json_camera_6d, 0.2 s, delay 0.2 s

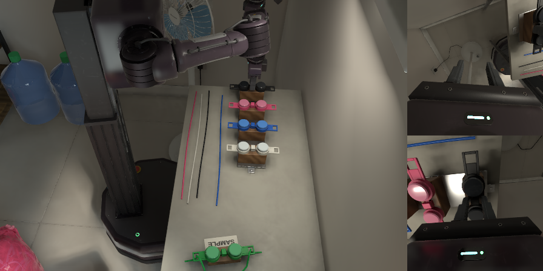R 193 -202 1463, 1 66 75, 9 -75 65, 27. L 201 -438 1515, 1 66 75, -44 68 -59, 47. Base. Camera 1057, -1 -65 -76
{"right": {"position": [0.193, -0.202, 1.463], "rotation": [-0.996, -0.056, 0.066, 0.085, -0.752, 0.653], "gripper": 0.027}, "left": {"position": [0.201, -0.438, 1.515], "rotation": [0.898, 0.329, -0.293, -0.440, 0.679, -0.587], "gripper": 0.047}, "base": [0.000, 0.000, 0.000]}

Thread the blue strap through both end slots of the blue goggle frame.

{"right": {"position": [0.193, -0.214, 1.449], "rotation": [-0.996, -0.055, 0.067, 0.086, -0.752, 0.653], "gripper": 0.027}, "left": {"position": [0.221, -0.424, 1.503], "rotation": [0.898, 0.329, -0.293, -0.440, 0.679, -0.588], "gripper": 0.047}, "base": [0.000, 0.000, 0.000]}
